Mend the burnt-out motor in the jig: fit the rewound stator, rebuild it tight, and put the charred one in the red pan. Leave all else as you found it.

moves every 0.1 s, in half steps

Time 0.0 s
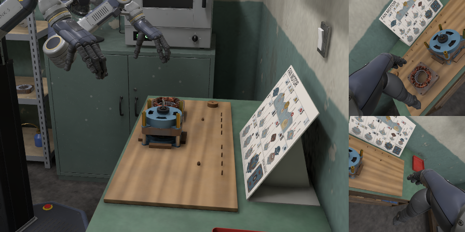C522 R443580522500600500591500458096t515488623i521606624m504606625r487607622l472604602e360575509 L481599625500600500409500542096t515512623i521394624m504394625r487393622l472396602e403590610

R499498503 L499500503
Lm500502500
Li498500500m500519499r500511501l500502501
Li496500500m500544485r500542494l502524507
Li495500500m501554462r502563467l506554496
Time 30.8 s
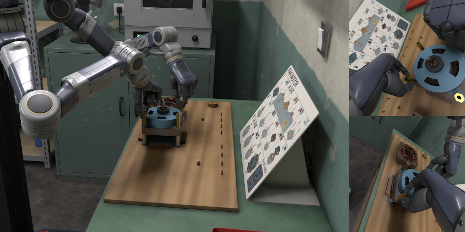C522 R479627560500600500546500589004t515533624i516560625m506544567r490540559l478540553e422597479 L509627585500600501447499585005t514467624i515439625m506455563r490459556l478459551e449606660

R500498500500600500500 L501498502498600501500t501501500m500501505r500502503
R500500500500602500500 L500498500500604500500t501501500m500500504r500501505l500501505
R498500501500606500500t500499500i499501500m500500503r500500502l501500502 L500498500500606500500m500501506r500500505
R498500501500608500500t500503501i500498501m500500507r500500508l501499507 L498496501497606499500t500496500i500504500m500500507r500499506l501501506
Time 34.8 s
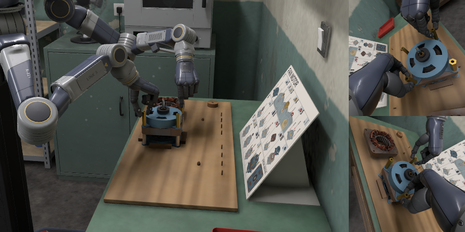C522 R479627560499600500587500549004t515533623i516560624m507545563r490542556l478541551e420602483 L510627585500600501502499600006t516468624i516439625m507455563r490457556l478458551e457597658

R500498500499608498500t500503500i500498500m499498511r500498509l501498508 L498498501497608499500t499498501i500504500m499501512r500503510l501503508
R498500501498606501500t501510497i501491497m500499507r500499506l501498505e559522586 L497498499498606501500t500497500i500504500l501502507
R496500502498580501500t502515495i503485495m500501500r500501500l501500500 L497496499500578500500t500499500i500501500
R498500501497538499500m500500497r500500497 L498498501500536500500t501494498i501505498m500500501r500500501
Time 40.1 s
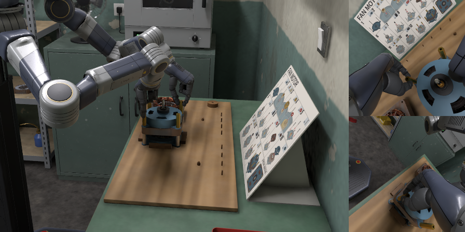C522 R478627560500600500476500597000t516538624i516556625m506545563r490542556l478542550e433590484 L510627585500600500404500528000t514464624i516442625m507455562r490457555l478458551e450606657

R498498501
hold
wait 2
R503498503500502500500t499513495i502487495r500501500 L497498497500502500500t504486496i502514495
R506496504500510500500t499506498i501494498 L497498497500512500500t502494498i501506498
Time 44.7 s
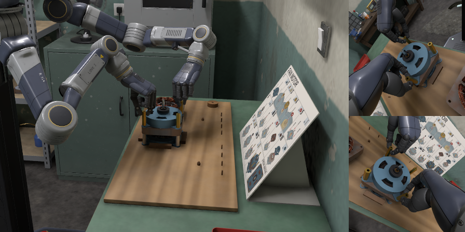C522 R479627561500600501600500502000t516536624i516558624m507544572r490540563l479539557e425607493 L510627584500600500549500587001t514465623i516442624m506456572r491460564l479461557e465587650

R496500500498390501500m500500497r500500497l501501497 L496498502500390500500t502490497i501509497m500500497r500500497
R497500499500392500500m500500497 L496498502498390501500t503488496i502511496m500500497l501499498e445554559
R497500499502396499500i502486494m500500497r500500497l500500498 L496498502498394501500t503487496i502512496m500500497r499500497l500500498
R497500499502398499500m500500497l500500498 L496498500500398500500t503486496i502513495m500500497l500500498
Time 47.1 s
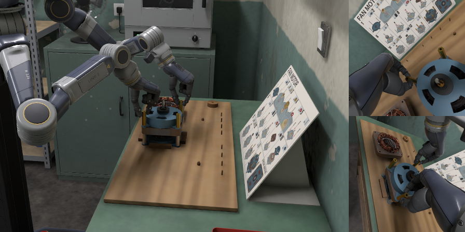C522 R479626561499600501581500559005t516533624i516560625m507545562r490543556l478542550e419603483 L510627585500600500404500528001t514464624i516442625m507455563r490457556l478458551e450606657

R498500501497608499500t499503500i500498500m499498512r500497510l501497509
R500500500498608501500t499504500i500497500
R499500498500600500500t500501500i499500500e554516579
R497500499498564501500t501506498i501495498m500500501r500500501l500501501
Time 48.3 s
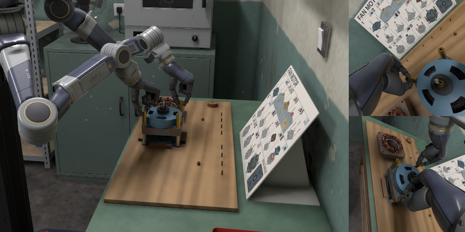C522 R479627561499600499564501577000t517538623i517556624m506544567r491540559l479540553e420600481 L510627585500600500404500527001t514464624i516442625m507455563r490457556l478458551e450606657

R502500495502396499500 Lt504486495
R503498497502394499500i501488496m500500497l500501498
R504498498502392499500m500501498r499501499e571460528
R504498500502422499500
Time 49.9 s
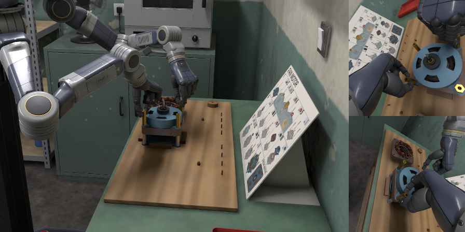C522 R479627560500600500558501582004t519534624i516560625m506544564r490542556l478541551e421597479 L509627585500600501459499591006t514468624i516439625m507455563r490457556l478458551e452599664

R498498501502602499500 L501498502498600501500i500499500m500502503l501502502
R498500501500606500500 L498498501498604501500t501501500m500501505r500500503l501502503
R500500500498608501500t496502501i499502501m500499511r500498510l501498509 L498498501499608498500t501497501i500502501m499501510r500502509l501502508
R500500500498608501500e559522581 L500498500499608498500e557428416
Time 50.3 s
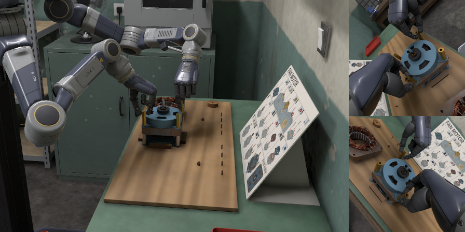C522 R479626561500600501597500526004t519534624i516560625m506544564r490542556l478541551e423606489 L510627585500600500526500596006t515468624i516438625m507457568r490458560l479461554e463589654

R497500499498590501500t497501500 L497498499500590500500t500496500i500504500
R497500499497552499500t500503498i501495498m500501501l500500501 L497496499500550500500t500499500i500506500r500500501
R497500499496502500500t501509496i502489496m500500497r500501498l500500498 L498498501500500500500t501495498i501505498m500500499
R496500500496444502500t501515495i502485495r500500497l501500497e475486452 L496500502502442499500t501488496i502510496m500500497r500500497l500499498
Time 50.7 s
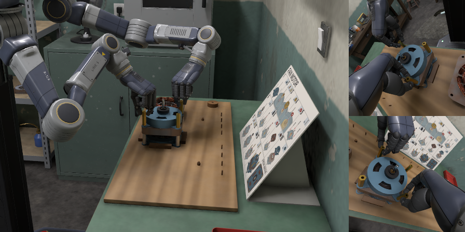C522 R479626560501600501597499478002t515534624i516558624m507544573r490540565l478539559e430607498 L510627584500600500569501573002t515466625i516442626m506457574r490460566l479461560e468581644

R498500501498404501500t501516495i502486495m500500497r500500497 L497502503502404499500t502482493i503515493l501500497
R496498500500392500500m500500497r500500497l501501497 L496498502500392500500t502483494i502516494m500500497r500500497l501500497
R496498500500390500500m500500497r500500497e465458430 L496498502497390499500t503484495m500500497r500500497l501500497e445554570
R497500499500394500500m500500497r500500497l500500498 L497498499497394499500t504484495m500500497r500500497
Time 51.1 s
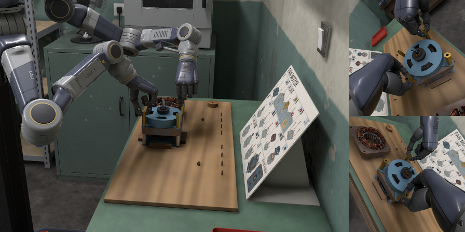C522 R479626560500600499586500552000t516536624i516558625m507544569r490540561l479540555e421601482 L510627585500600500499500600000t514464624i516442625m506456571r490460562l479461556e458594661

R497500499503398501500m500500497r500500497l500500498 L496498500500398500500m500500497r500500497l500500498e451554519
R500500500503400501500 L496500500500398500500m500500497r500500497l500500498
R500500500502400499500m500500497r500501498l500501498 L497500499499398498500
R498500501500396500500 L500500500499396498500m500500497r500499497l500499498
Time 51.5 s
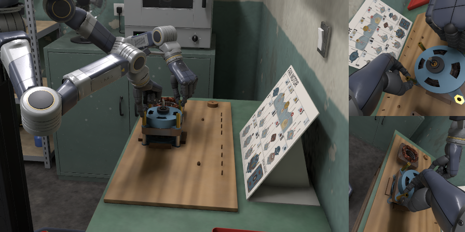C522 R479626560500600500526500596000t516536624i516558625m507544566r490540558l479540553e425592478 L509627585500600500430500571000t515464624i516442625m506456567r490460559l479461554e449604663

R498498501501396502500 L500498500500396500500
R500496500503430501500m500501498r499501499l500501499 L499496498500432500500m500500497
R498492501502474499500 L497492499501474497500r499499499l500499499
R498488501 L496488500
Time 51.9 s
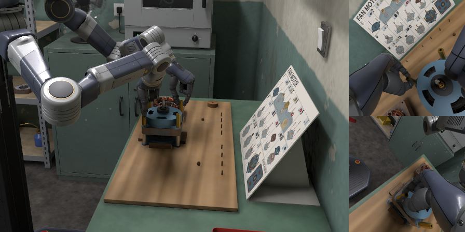C522 R479626560500600500476500597000t517536624i516558625m507545563r490542557l478542551e434588484 L510626585500600499404500528000t516464624i516442625m506456564r490459557l479460552e450606656

R498484501500500500500t499514495r500501499 L496486500i503516494m500499499r500499499l500499499
R499478503 L498482501500500500500
R499474503 L498478501
R496474502t501515495i503485494 L498478501
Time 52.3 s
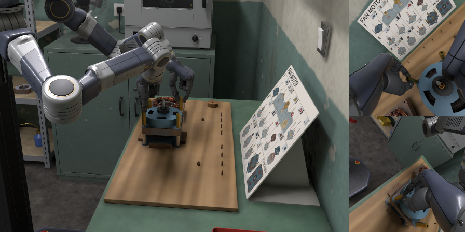C522 R480623560500600501476499597000t515540623i517553623m507545563r490542556l478542551e435587484 L510623585500600500404500528000t516464624i516442625m506455563r490458556l478459551e451605656

R496482500i502492497r500501500 L498482501
L498488501
R498496501t500498503i499503503m499499512r500498510l501497508
Rt500498502r500497510
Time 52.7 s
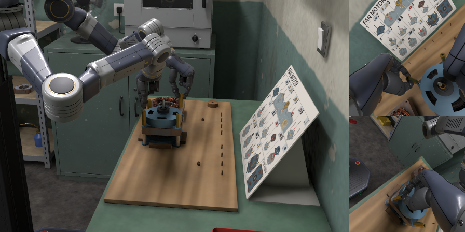C522 R479620560500600500476500597000t515542623i518553624m507544566r490542559l479540553e436586483 L510620585500600500404500528000t516464624i516442625m506455563r490458556l478459551e452604655

Rt500501501i499500501
R498498501500510500500t500493500i499505500
R498500501500550500500t500488500i498510500
R497500499500590500500 Lt500485494r499499500
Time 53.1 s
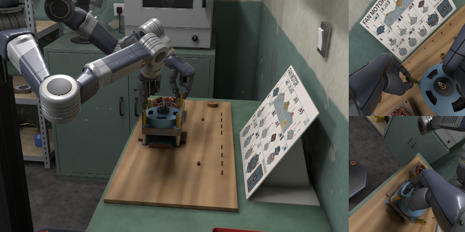C522 R479620561500600500492500600002t515535624i516559625m506544575r490540566l479539559e433587482 L510620585500600500404500528000t516464624i516442625m506455563r490458556l478459551e452604655

R496498500500602500500
R494498501500600500500
R496498502500600500500i500501500e476526500
R499498503500600500500
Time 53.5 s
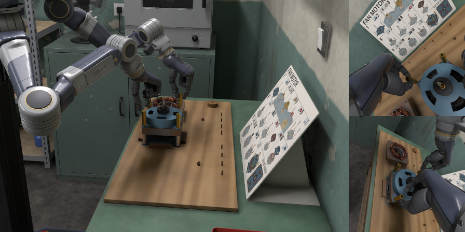C522 R479620560500600500564500577010t515529624i515564626m506544575r490540566l479539559e423593478 L509620585500600500404500528000t515464624i516442625m506455563r490457556l478459551e452604655

R500500504499600498500
R499500503499602498500
R498500501500606500500
R498500501498608501500e570512587
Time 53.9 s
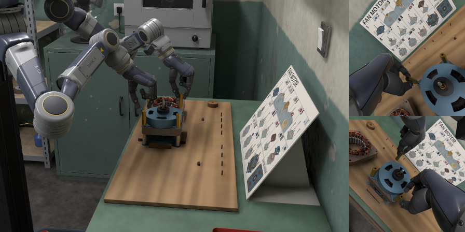C522 R479620560500600501600499510010t515529624i515564626m506544575r490540566l479539559e430599488 L510620585500600500404500528000t515464624i516442625m506455563r490457556l478459551e452604655

R498504501498582501500
R498512501498538501500
R497520499
R497526497
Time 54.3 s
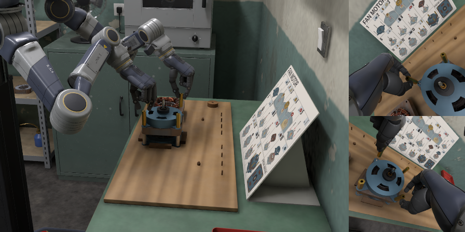C522 R479622561500600501596500473010t515529624i515564626m506544575r490540566l479539559e436601497 L510620585500600500404500528000t515464624i516442625m506455563r490457556l478459551e452604655

R497524497
R498518501t500501500i500499500
R498512501t500505500i500495500
Ri500495500
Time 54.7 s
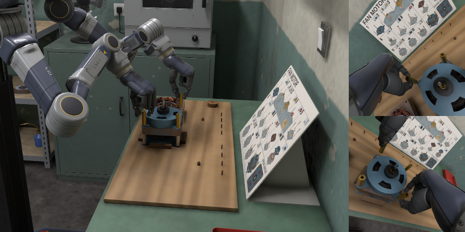C522 R479627560500600500596500473008t515530624i515562626m506544575r490540566l479539559e433603497 L510620585500600500404500528000t515464624i516442625m506455563r490457556l478459551e452604655

Rt500504500i501494500 Lt502485495
Rt500504500i501494500
R498500501500502500500t500504500i500499499
Rt500500499i500496499
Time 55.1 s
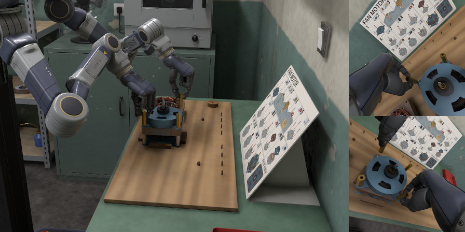C522 R479627560500600500596500473002t515534624i516559626m506544575r490540566l479539559e434603497 L510620585500600500404500528000t516464624i516442625m506455563r490457556l478459551e452604655

Rt500506498i501490497m500500498r500500499
Rt501512496i503484495m500500497r500500497l500500498
Rt502516494i504481492m500500497l501500497
R496498500500470500500i503482493m500500497r500500497e486488469
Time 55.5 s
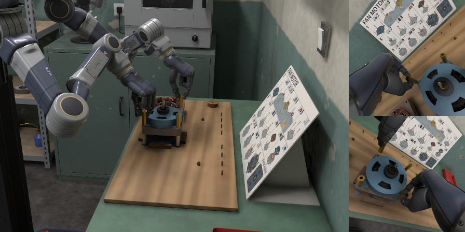C522 R479627560500600500597500475000t514535624i518557626m506544571r490540563l479539557e434603497 L510620585500600500404500528000t516464624i516442625m506455563r490457556l478459551e452604655

R496498502500424500500t502516495m500500497r500500497l501501497
R496498502500398500500t503516495m500500497r500500497e445468413
R496498500500390500500m500500497r500500497l500500498
R496500500502394499500m500500497r500501497l500500498
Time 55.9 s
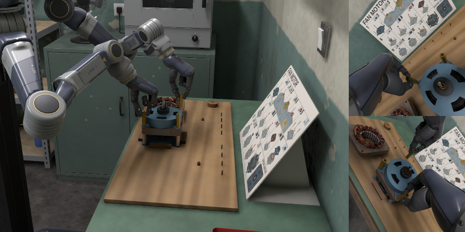C522 R479627560500600499588501548000t515536624i516557626m506544568r490540560l479539554e424596481 L510620585500600500404500528000t516464624i516442625m506455563r490457556l478459551e452604655

R496500500503402501500
R497500499500408500500m500500497r500501498l500501498
R499500498502408499500e521458489
R500500500503408501500i503482493m500500497r500501498l500501499
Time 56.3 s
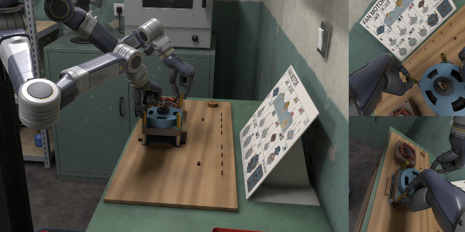C522 R479627560500600499535501594000t515536624i516557626m506544565r490541557l479540552e424587475 L510620585500600500404500528000t516464624i516442625m506455563r490457556l478459551e452604655

R499500498501402502500
R498500501500398500500t502514495i503484494m500501499e561482541
R498498501502430499500t501506498i501493498m500500501r500500501
R498498501500478500500t500499500i500501500
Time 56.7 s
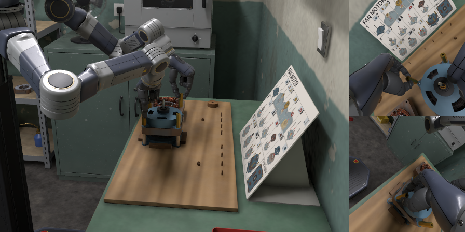C522 R479627560500600500478500597001t515535624i516557626m506545564r490542557l479541551e435583481 L510620585500600500404500528000t516464624i516442625m506455563r490457556l478459551e452604655

R497498499500534500500t500498500i500502500
R497500499500578500500t500497500i499503500e454508463
R496500500500598500500t500497500i499504500e447512464
R496498502500600500500t500497500e448550490
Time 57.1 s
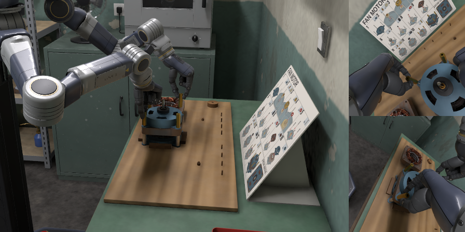C522 R479627560500600499526501597006t515532624i515560626m506545564r490542557l479541551e427585475 L509620585500600500404500528000t516464624i516442625m506455563r490457556l478459551e452604655

R497498503500598500500t500499500i499504500m500500502r500500502l500499502e450594526
R499498503500600500500i500502499r500498503l500499504e466588543
R500498500500604500500m500498505r500499506l500499502
R500498500499606498500m500498505l500499505
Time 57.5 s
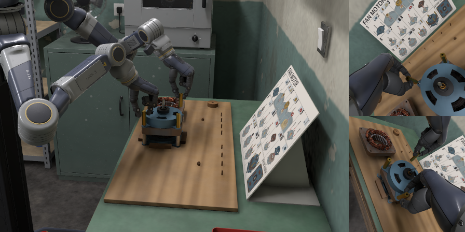C522 R479627560499600501590500543008t515530624i515563625m506543569r491540562l478540555e419602482 L510620585500600500404500528000t516464624i516442625m506455563r490457556l478459551e452604655

R499500503497608499500t500504500i500496500m500500507r499500505l501499505
R499500503498608501500i500497500e560524583
R498500501498588501500t500504500i500496500r500500502
R496500502497546499500t500504500i500496500
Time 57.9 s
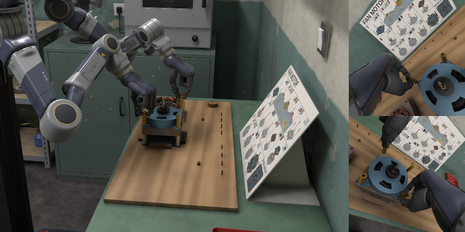C522 R480627561500600501597500475003t515534624i515561625m506544574r490540566l479539559e429608498 L510620585500600500404500528000t516464624i516442625m506455563r490457556l478459551e452604655

R496500500498494501500t500501500i500498500
R497500497498438501500t501507497i501492497m500500498r500500498l500501499e471488447
R497500497498402501500t502514495i502487495m500500497r500500497l500500497
R497500497500392500500t501516494i502486494m500500497r500500497l501500497e452466420
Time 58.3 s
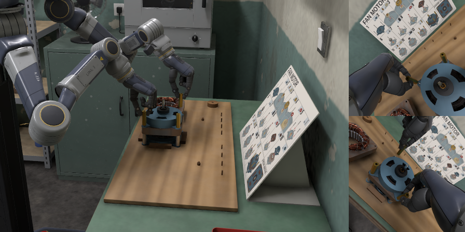C522 R479627561500600500599500515001t516535624i516558625m506544572r490540564l479539558e424606490 L510620585500600500404500528000t516464624i516442625m506455563r490457556l478459551e452604655

R497498499500392500500t500516495m500500497r500500497l501500497
R497498499500394500500t499515495i503486495m500500497r500500497
R498498501502398499500t497513495i503485494m500500497r500500497l500500498
R500498500502400499500i503484494m500500497r500500497l500500498
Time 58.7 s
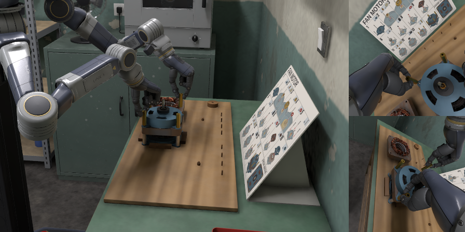C522 R479627561500600499551501586000t518539623i517557624m506544568r490540560l479539554e421596479 L509620585500600500404500528000t516464624i516442625m506455563r490457556l478459551e452604655

R503498497502400499500
R505498496503396501500t496512496m500500497r500501497l500501498
R506496498502398499500
R507494501502436499500t498509497i501492497m500500497
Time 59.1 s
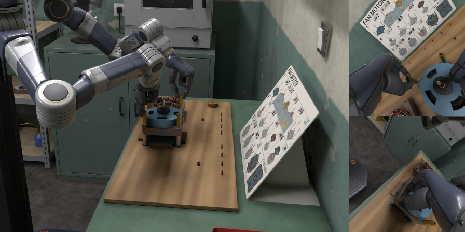C522 R478627560500600500480500598000t520544622i518551622m506544565r491541557l479540552e432590482 L509620584500600500404500528000t516464624i516442625m506455563r490457556l478459551e452604655

R507492501502478499500t498508497r499501499l500501499
R506490499i501492497m500501498
R504490500t496507497i501491496r499501499l500501499
Ri501490496r500501499l500501499 Lt502485495i503517493
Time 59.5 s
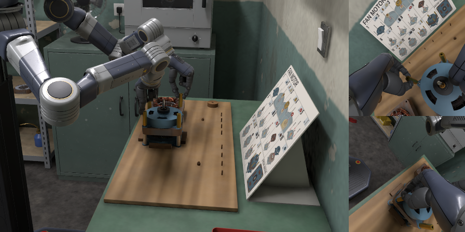C522 R478626560500600500476500597000t521548620i517552623m506545563r490542556l478541551e434589484 L509620585500600500404500528000t516464624i517442625m506455563r490457556l478459551e452604655

R504496500r500502499
Rt494491504i499506502m500498512r500498510l501498509
Rt493493504l501497509
Rt493483504i499510502m500500505r500499505l500499504
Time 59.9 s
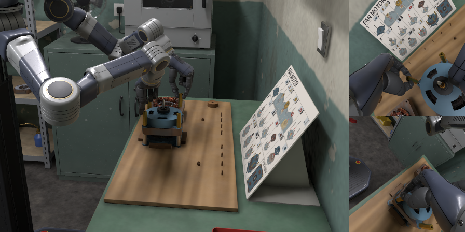C522 R478626560500600500476500597000t521546622i516558625m507543573r490540565l479539559e434589484 L509620585500600500404500528000t516464624i518443625m506455563r490457556l478459551e452604655

R500500500t492478503i499509501m500501502r500500502l500500502
R496502500t490475502i499506500
R497502497t490478501
Rt498495500
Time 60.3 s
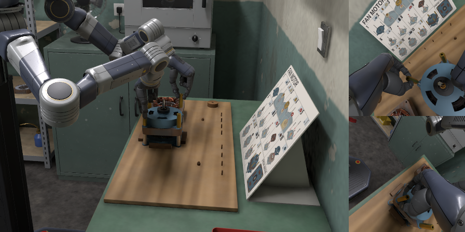C522 R478626560500600500476500597019t512520624i515564626m507544574r490540566l479539560e433589483 L510621585500600500404500528000t516464624i518443625m506455563r490457556l478459551e452604655

R498498501t502505500
R499500503t503508500
R503502503t502506500
R507504501500508500500
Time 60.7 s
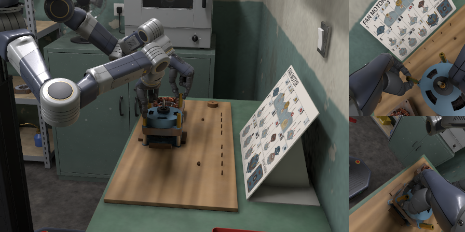C522 R479627560500600500477500597011t515528624i515565626m507544574r490540566l479539560e434589484 L510620585500600500404500528000t516464624i518443625m506455563r490457556l478459551e452604655

R504502500500544500500e477506482
R500500500498582501500
R496498500500598500500
R494498501502598499500
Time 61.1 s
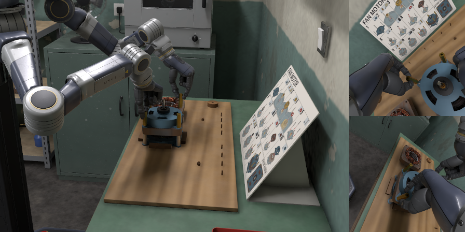C522 R480627560500600500527501596010t515529624i515565626m507544574r490540566l479539560e425592478 L510620585500600500404500528000t516464624i518443625m506455563r490457556l478459551e452604655

R496498502500596500500 Lt503485495
R499498503500596500500
R501500502500600500500
R499500503500600500500
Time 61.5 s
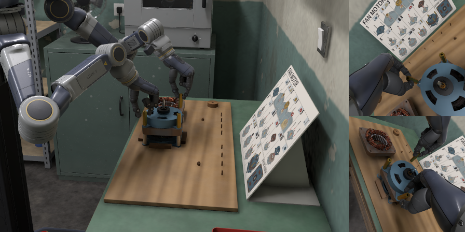C522 R479627560499600501590500544010t515529624i515565626m507544574r490540566l479539560e421599481 L510620585500600500404500528001t517464624i518443625m506455563r490457556l478459551e452604655

R498498501499568498500
R498498501497526499500
hold
hold
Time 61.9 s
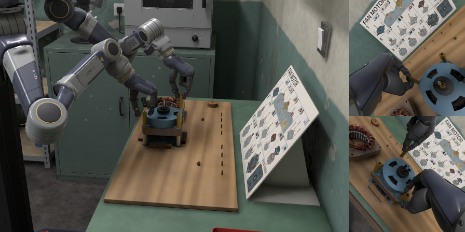C522 R479627560500600500597500524010t515529624i515565626m507544574r490540566l479539560e423603486 L510620585500600500404500528001t517464624i518443625m506455563r490457556l478459551e452604655

R497500499500500500500
hold
R498500501500494500500
R499500498498482501500
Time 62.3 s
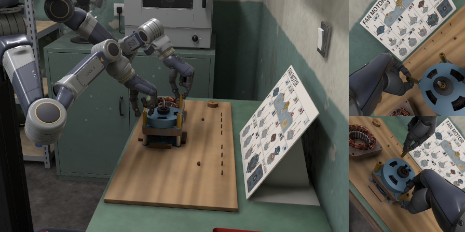C522 R479627560500600500596500528010t515529624i515565626m507544574r490540566l479539560e423603486 L510620585500600500404500528001t517464624i518443625m506455563r490457556l478459551e452604655

R500500496498476501500t500505500i500495500e494484481
R501500497500484500500
Rt500505500i501494500
Rt500505500i501494500
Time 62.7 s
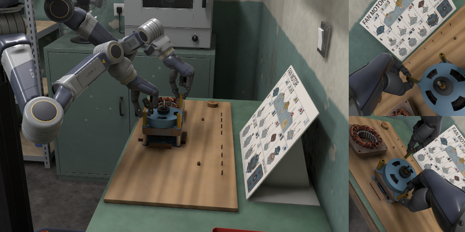C522 R480627560500600500593500537003t515534625i516559626m507544574r490540566l479539560e422601483 L510620585500600500404500528001t517464624i518443625m506455563r490457556l478459551e452604655

Rt500505500i501494500
Rt501505498i501495498
R496500502500488500500t501511496i501489495m500500497r500501498l500500498
R496500502500460500500t502517493i503483492r500500497l501500497
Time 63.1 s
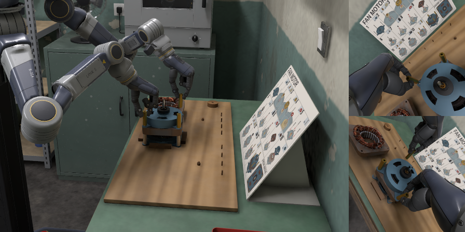C522 R480627560500600500590500544000t515535624i516558625m507544573r490540565l479539559e422600483 L510620585500600500404500528001t517464624i518443625m506455563r490457556l478459551e452604655

R496498502500438500500m500500497r500500497
R496498502500430500500m500500497r500500497l501501497
R494498502500428500500t499516494m500500497r500500497
R495498504502426499500t497515495m500500497r500500497l500500498
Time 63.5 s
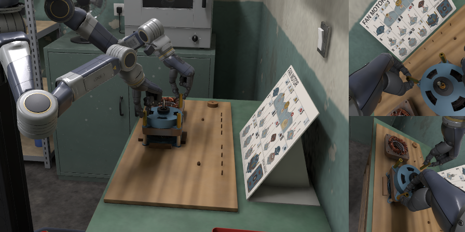C522 R479627560500600499555501584000t518537624i516557625m507544569r490540561l479540555e421594477 L510620585500600500404500528001t517464624i518443625m506455563r490457556l478459551e452604655

R497496503502438499500i503481493m500500497r500500497l500500498e523474497
R502494499500468500500
R501490497500490500500t498516494i503485494m500500497r500501497l500501498
R501486497
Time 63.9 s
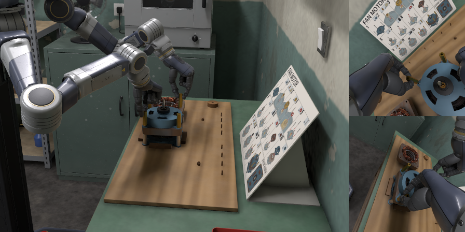C522 R479626560500600500535500594000t518540623i517552624m507544565r490541558l479541553e424591477 L510620585500600500404500528001t517464624i518443625m506455563r490457556l478459551e452604655

R503482497t496515494m500500497l500501498
R502480499t499510496m500501498r500501499
R500480500l500501499
R500480500t499493502i498504503m499499511r500499509l501498508
